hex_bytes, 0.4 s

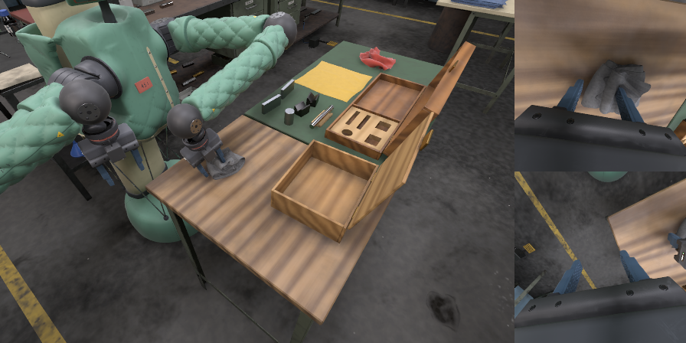R -346 504 468, 0 100 0, 76 0 65, 70. L -148 613 594, 20 96 17, 73 -26 63, 60. Base. Camera 635, -1 73 68, 100 1 0

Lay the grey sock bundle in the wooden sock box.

8008008008008008005DD7F989E82D7FB7FD804C9F800800800
